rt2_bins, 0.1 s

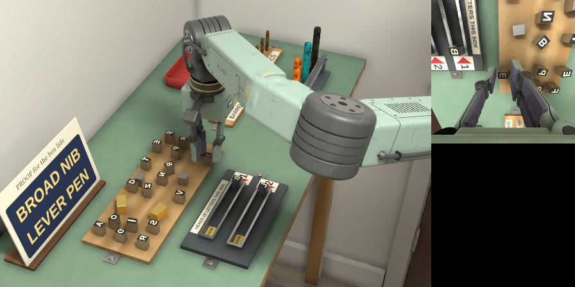R 654 -164 849, 0 0 -100, 88 -48 0, 23. Base. Camera 753 871 1685, -9 -78 -62, -99 10 1

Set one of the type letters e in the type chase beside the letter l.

0 128 128 127 128 128 128 205 128 128 128
